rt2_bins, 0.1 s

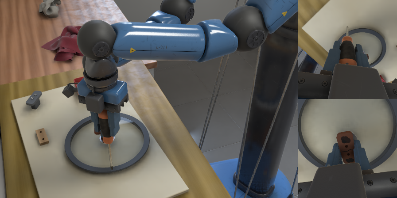R 520 -173 68, 0 0 -100, 61 80 0, 27. L 606 -40 218, 0 0 -100, 40 -92 0, 29. Base. Camera 972 492 801, -54 -57 -62, -72 69 -1

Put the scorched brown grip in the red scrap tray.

0 128 127 128 128 128 115 253 128 128 128 128 128 128 202 128 128 128
